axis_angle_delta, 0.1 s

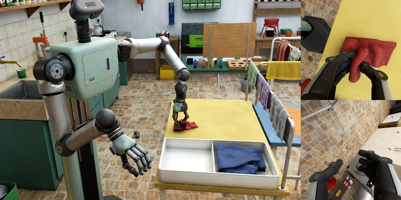R 579 -263 222, 66 0 -75, 75 0 66, 40, tips 0 -30 145, 23 28 147, 0 28 147, -23 28 147. L 321 462 44, -2 -3 -100, 64 77 -4, 11, tips 0 23 147, 23 1 146, 0 -6 147, -23 -2 146. Base. Camera 1162 -954 869, -56 74 -37, 81 59 -4

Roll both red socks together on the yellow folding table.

right position: 0.0 0.0 0.0; rotation: 0.98 -0.21 0.02 0.1; gripper: 4.0; thumb: 0.0 0.0 0.0; index: 0.0 0.0 0.0; middle: 0.0 0.0 0.0; ring: 0.0 0.0 0.0
left position: 0.0 0.0 0.0; gripper: 1.2; thumb: 0.0 0.8 0.1; index: 0.0 0.3 -0.1; middle: 0.0 0.6 -0.3; ring: 0.0 0.3 -0.1
base: 0.0 0.0 0.0
